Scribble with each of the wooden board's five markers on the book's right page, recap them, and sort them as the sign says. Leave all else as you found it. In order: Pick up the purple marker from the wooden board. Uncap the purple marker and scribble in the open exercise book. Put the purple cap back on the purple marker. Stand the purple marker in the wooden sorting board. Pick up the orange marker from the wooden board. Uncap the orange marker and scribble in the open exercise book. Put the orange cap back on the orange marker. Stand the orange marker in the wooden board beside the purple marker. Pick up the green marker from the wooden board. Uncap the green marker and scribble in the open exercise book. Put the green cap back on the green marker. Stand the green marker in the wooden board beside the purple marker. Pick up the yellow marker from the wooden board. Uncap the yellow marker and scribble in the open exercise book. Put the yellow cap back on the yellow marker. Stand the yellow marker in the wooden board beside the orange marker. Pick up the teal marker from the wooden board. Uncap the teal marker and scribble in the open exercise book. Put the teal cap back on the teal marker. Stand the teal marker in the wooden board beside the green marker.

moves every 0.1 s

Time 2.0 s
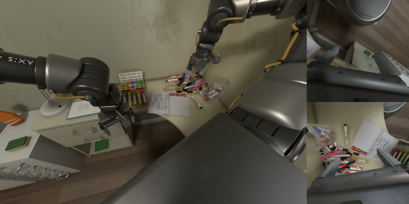C550 R558588370500600500417500445110e605503332 L463612306500600500417500445110e416510280

hold
R500498500 L500498500
R500494500e500494500 L500494500e500494500
R500488500e500488500 L500488500e500488500
R500481499e500481500 L500481499e500481500
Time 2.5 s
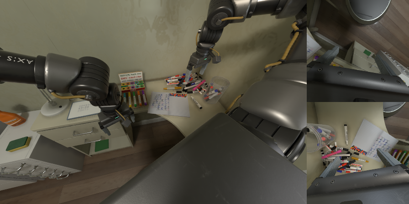C550 R558587370500600500417500445110e605502332 L463612306500600500417500445110e416510280

R500476499e500477500 L500476499e500477499
R500471499e499474498 L500471499e499473498
R500473500e499475499 L499473500e500474498
R500475500e500477500 L500476500e500476499
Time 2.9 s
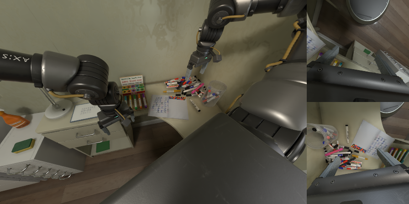C550 R558586370500600500417500445110e605502331 L463610306500600500417500445110e416509279

R500478500e500478501 L500478500e500478501
R499477500e500476500 L500477500e500477501
R500477500e500476500 L500476500e500477500
R500475499e500476500 L500476500e500476500
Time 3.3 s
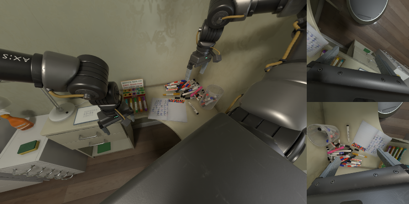C550 R558586370500600500417500445110e605502331 L463610306500600500417500445110e416509279

R500475499e500476500 L500476499e500476500
R499475500e500475500 L500476500e500476500
R500477500e500477500 L500477500e500477500
R500477500e500477500 L500477500e500477500
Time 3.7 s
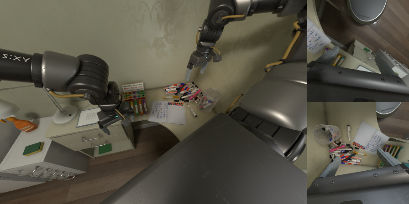C550 R558586370500600500417500445110e605502332 L463610306500600500417500445110e416509279

R500478500e500478500 L500478499e500477500
R500478500e500478500 L500478499e500478500
R500478500e500478500 L499478500e500479500
R500478500e500478500 L500479500e500479500
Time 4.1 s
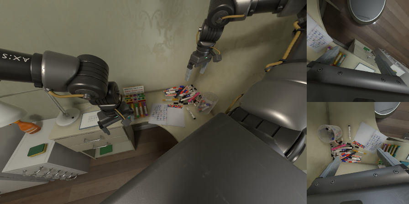C550 R558586370500600500417500445110e605502332 L463610306500600500417500445110e416509279

R500479500e500479501 L500479500e500479501
R500482499e501480502 L500482499e500480502
R500487499e501484502 L500486500e500484502
R500493499
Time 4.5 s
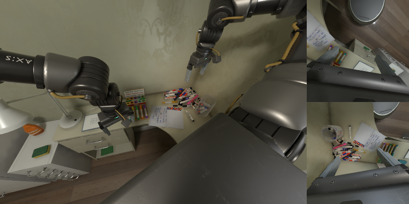C550 R558587370500600500417500445110e605503332 L463612306500600500417500445110e416510280

R499498500
hold
hold
hold
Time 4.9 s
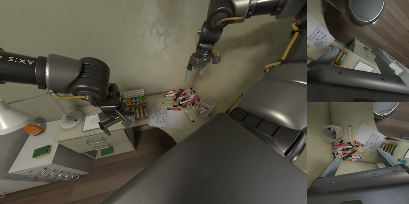C550 R558588370500600500417500445110e605503332 L463612306500600500417500445110e416510280

hold
B504500507
B513500520
L498500501 B525501538
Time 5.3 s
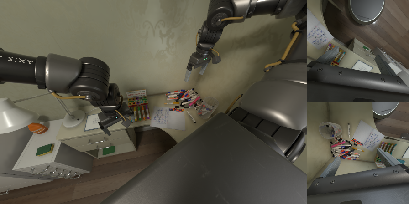C549 R558587370499600500417500445110e605503331 L462611306499600500417500445110e416510281

R495501504 L495501502 B534502553
R493501505 B542502564
R494500503 B546503570
B548503572
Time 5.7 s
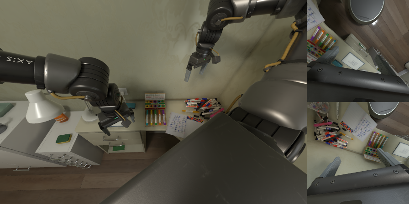C550 R558588370500600500417500445110e609502326 L463612305500600500417500445110e419510279

L500499498 B545503570
B539502559
B531502549
B522501534
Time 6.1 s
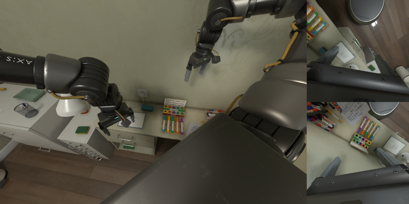C550 R558588370500600500417500445110e607502329 L463612305500600500417500445110e418510279

R503499497 B511501515
R505499496 L504498498 B504500499
B502500486
B505500474
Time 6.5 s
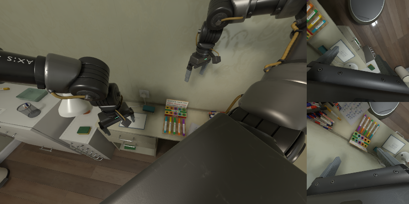C549 R558587370500600500417500445110e604503334 L463611306500600500417500445110e415510279

R501500500 B508500462
B510500451
R500501502 L499501502 B511500442
B513500433
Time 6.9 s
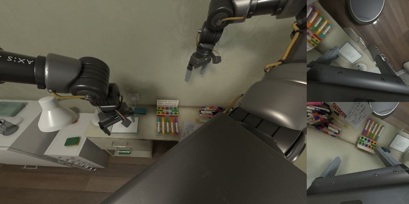C550 R559587369500600500417500445110e604503333 L463612306500600500417500445110e416510277

L503499499 B515499426
B516499421
R500500500 B517499417
R500500500 B516499417
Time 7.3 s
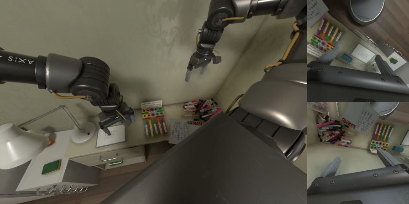C550 R559587369500600500417500445110e602503334 L463612306500600500417500445110e415510276

L500500500 B517499416
B516499419
B516499423
B514499428
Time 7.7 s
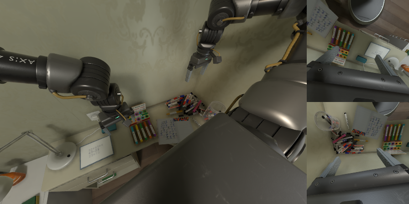C550 R559587369500600500417500445110e603503333 L463612306500600500417500445110e415510277

B513499436
R498499499 B511499445
L499499498 B509500457
R498499500 B506500469
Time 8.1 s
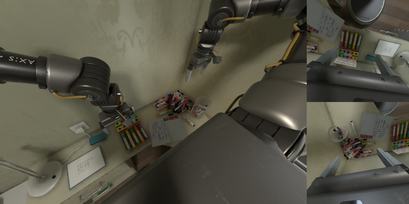C550 R559587369500600500417500445110e604503332 L463612306500600500417500445110e416510278

B504500479
L498500499 B501500490
R498499499 B495500489
B485500477
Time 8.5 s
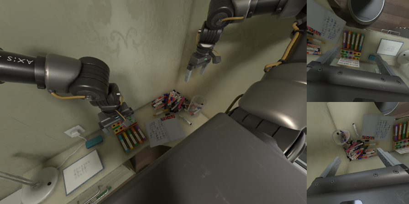C550 R558587369500600500417500445110e605502333 L463612306500600500417500445110e416510279

R502499498 B475501460
R506499496 L505498497 B466502445
B459502435
R504499497 B455503430
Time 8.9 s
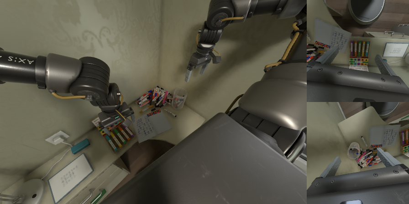C550 R558588369500600500417500445110e600503336 L463612306500600500417500445110e413510279

B456502431
L497500499 B459502435
B466502446
B475501458
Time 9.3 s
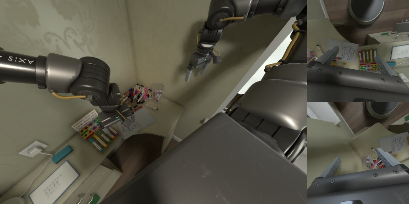C549 R558587370500600500417500445110e602503335 L463611306500600500417500445110e414510280

B485500477
R496501503
R493501503 L495502502
R494500502 L495501501
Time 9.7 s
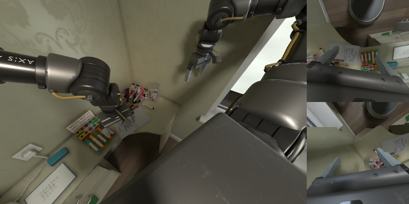C550 R558587370500600500417500445110e605503332 L463612306500600500417500445110e417510280

hold
hold
hold
hold
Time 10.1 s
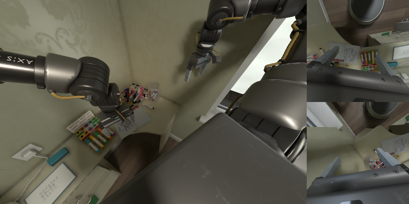C550 R558587370500600500417500445110e604502332 L463611306500600500417500445110e415510280

hold
hold
hold
hold
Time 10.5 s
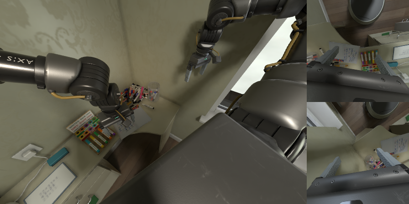C550 R558587370500600500417500445110e605502332 L463612306500600500417500445110e416510280

hold
L502501501500498499500
L505502503500493496500
L509504506500488492500e490509501
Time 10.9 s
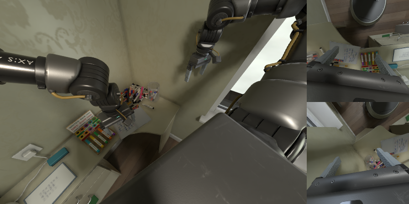C550 R558587370500600500417500445110e605502332 L464612307503600500420502440110e415511280

L513504508499482489500e485512500
L516505512499477486500e481516500
L518505515498472483500e477521500
L520505519496467480500e473526499
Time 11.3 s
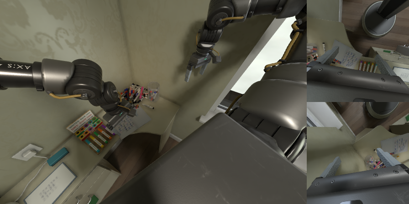C550 R558587370500600500417500445110e605503332 L470614311522598502445514418110e409517280

L519503523493462477500e471531498
L517502527491458475500e469535496
L512501531488455473500e466538493
L507501534485453471500e467541491
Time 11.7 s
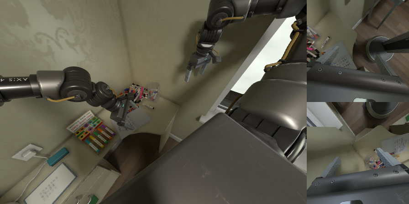C550 R558587370500600500417500445110e605502332 L477615322550586510503510401110e398529279

L499501537482452469500e465544487
L491502539480451468500e468545485
L482504541477450467500e468548482
L473506539476452466500e471547480
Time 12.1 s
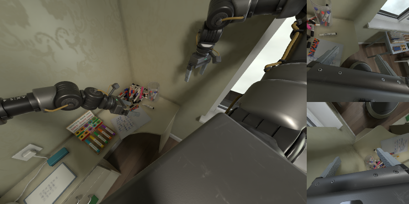C550 R558587370500600500417500445110e605502332 L473616337570565529559470425110e386546274

L465509537475453465500e473548477
L458512533476456465500e475545474
L452516529476458465500e478546472
L448518523478462466500e481541472
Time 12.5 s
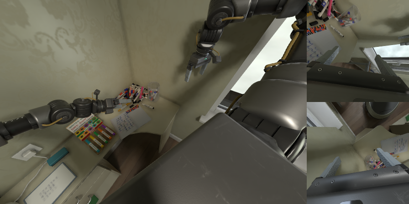C550 R558587370500600500417500445110e605503332 L456621350572545553562423481110e376563264

L446520517480465468500e484537472
L447522512482469471500e486533472
L450521508484472473500e489529474
L455520504487476476500e491524477
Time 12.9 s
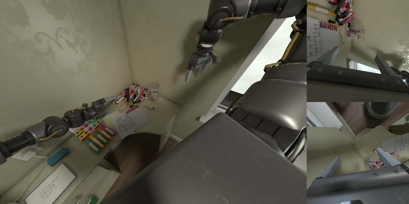C550 R558587370500600500417500445110e605503332 L437629355562534571527406521110e371576254

L460518501490480480500e493520480
L468515498493485484500e495516484
L476511498495489488500
L485507498496493493500
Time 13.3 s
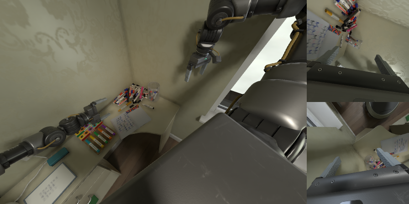C550 R558587370500600500417500445110e605502332 L425634354554529579502406533110e368583248

L493503499498496497500
L498500500
hold
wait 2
R500501500500500501500
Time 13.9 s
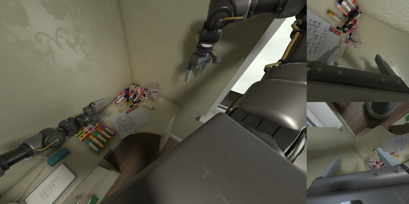C550 R558587370500600500417500445110e605502332 L423635354552529580500406534110e368584246

R500505501500499502500
R500510502501498504500e508507498
R500516503501497507500e512510497
R499521503502497509500e517514495
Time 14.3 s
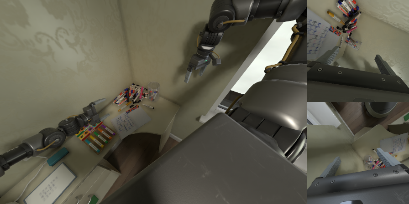C550 R558591370495600501418496443110e608505331 L424635354552529580500406534110e368584246

R497526503502496512500e520520495
R494530503503495514500e522525495
R490533503504495516500e525530494
R486536501505496518500e525535494
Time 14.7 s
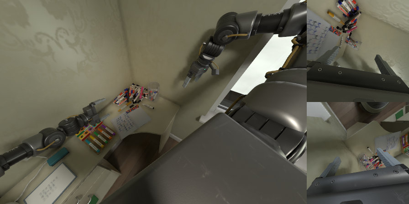C550 R556602372477597503423484438110e616514330 L424635354552529580500406534110e368584246

R480539499506496520500e524540494
R473539497506496521500e523545495
R467537496507496522500e520549496
R460535494508498524500
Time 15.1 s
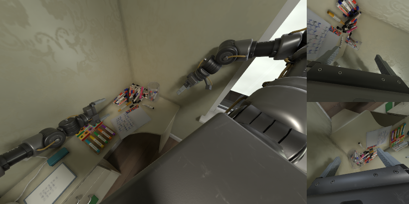C550 R546617371452587509433470432110e624531328 L424635354552529580500406534110e368584246

R454532492509499524500
R450527490509501524500
R448522488508502523500
R446518486508503522500e496557503
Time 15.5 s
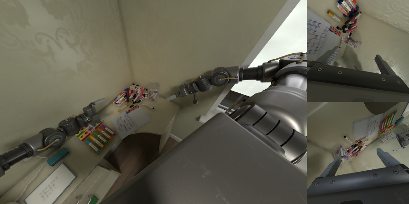C550 R528628367427566518445458428110e627552328 L423635354552530580500406534110e368584246

R445514484507504521500e490557505
R446509483506505520500e484552508
R449507481505506518500e479550509
R454504481504506515500e476544510
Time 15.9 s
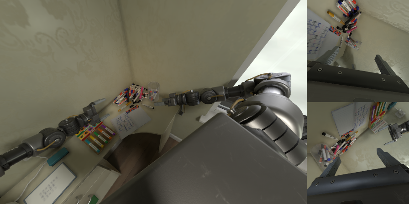C550 R508632361414544527452451427110e622572330 L424635354552530580500406534110e368584246

R457503480503506513500e474541511
R461502480501506510500e473536511
R467502481500506508500e472531511
R472501482500505506500e473526510
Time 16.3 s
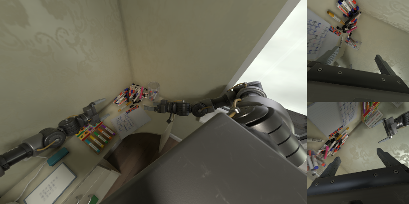C550 R492633354411530535454446430110e611586335 L424635354552529580500406534110e368584246

R476502483500504505500e474522510
R480502485500503503500e476517509
R485502488499502502500e479513507
R488502490499502501500e483510506
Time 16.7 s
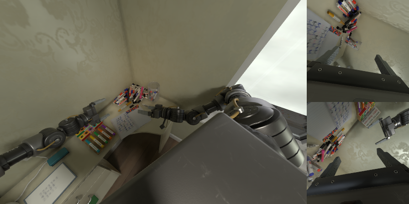C550 R484634348412526539454443432110e602594338 L424635354552529580500406534110e368584246

R492502492e487508504
R494501494e491505503
Re496502501
R499499499500500501500
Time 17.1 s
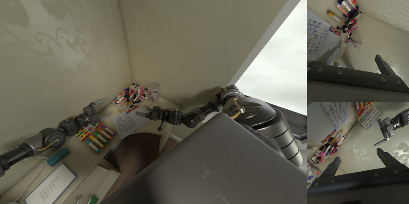C550 R482635346412526539453442433110e598596340 L424635354552529580500406534110e368584246

hold
hold
R500500500 L500500500
R497503499500500499500
R490509498500499497500
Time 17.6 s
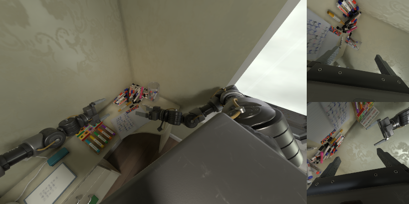C550 R481635346412526540453442433110e598596340 L423635354552529580500406534110e368584246

R480517496501497494500
R469526494502495491500e474518504
R459534491503494488500e464524503
R451539490503494485500e455528501
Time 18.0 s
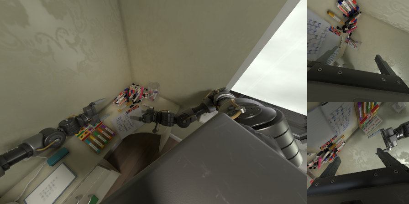C550 R471644344413534535451449429110e589603341 L424635354552530580500406534110e368584246

R445540490504494483500e446528501
R443540490505494481500e440528498
R444537490506495480500e436525495
R445533490506495479500e432522491
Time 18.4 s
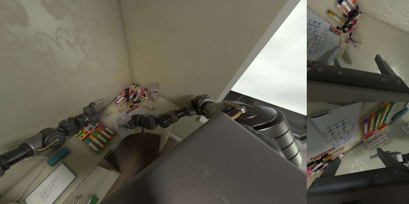C550 R449659340421552532447466422110e566614340 L424635354552530580500406534110e368584246

R449527489506496479500e433518488
R454521488506497480500e434514485
R460514487506498482500e440510484
R467509487505498484500e447507483
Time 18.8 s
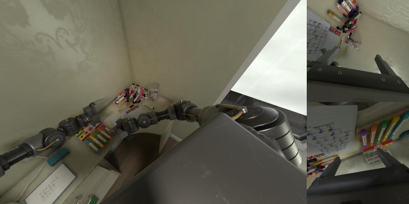C550 R430669336435568534444487418110e541620335 L424635354552529580500406534110e368584246

R474505488504498487500
R481503490503498489500
R488501493502499493500
R495500496501499496500
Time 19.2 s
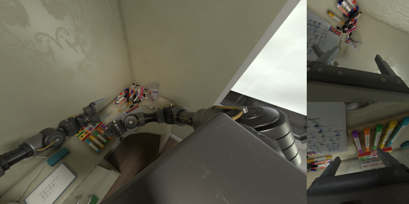C550 R422670332445576535445499416110e527621330 L424635354552529580500406534110e368584246

hold
R500500500
hold
hold
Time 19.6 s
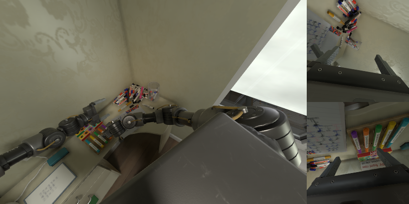C550 R422670332446576535445500416110e526621329 L424635354552529580500406534110e368584246

R499501500500500500460
R499501500500500500460
R498503501500500500460
R497504502500500500460
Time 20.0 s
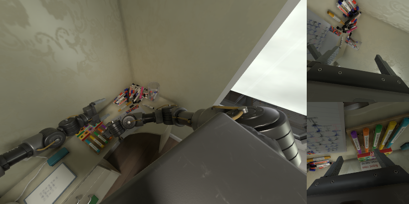C550 R421671332446576535445500416085e525621329 L424635354552529580500406534110e368584246

R496505502500500500460
R495505503500500500460
R495506502500500500463
R495506503
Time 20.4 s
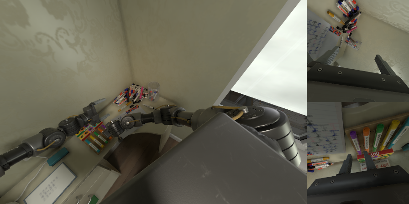C550 R419673333446576535445500416028e524620329 L424635354552529580500406534110e368584246

R496506502
R495507503
R492513505
R489519507
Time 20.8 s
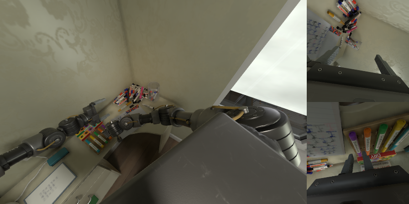C550 R416677335446576535445500416027e521620328 L423635354552529580500406534110e368584246

R488521507
R490520506
R493513504
R497508503
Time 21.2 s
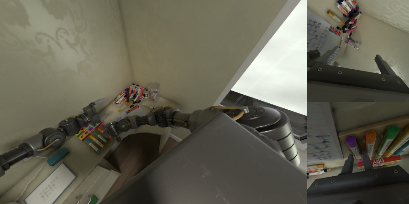C550 R413684337446576536445500416027e517620326 L424635354552529580500406534110e368584246

R499503501
hold
hold
R500500500500500500473
hold
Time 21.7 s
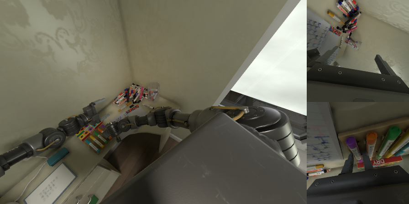C550 R413684337446576535445500416021e516620325 L424635354552529580500406534110e368584246

hold
hold
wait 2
R501493499e502497505 L500500500500500500460
R503485499500499500500 L500500500500500500460
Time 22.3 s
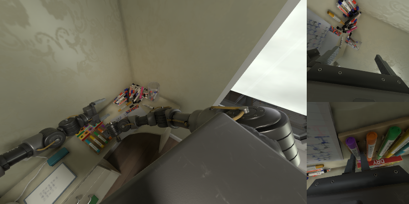C550 R413684337446576535445500416015e516619326 L424635354552529580500406534110e368584246

R507473502502496501500 L500500500500500500460
R512466506505493502500 L500499500500500500460
R515466513509489503500 L501499500500500500460
R516472517511485504500 L501499500500500500460
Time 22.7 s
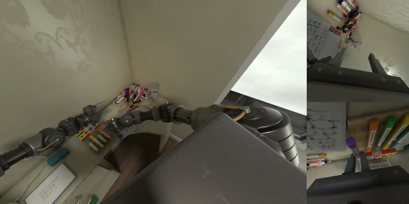C550 R417672339441573535453505412015e524617333 L423635354552529580500406534061e368584246

R516477520512483504500e530479531 L501500500500500500473
R516479521512483504500e530478529
R516480521512483504500e529478526
R516480520512483504500
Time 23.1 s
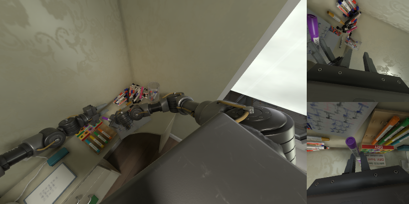C550 R423664347430564532473518405015e535609344 L424635354552529580500406534034e368584246

R516479520513483505500
R517480519513483505500
R517480519513483504500
R517480519512483504500
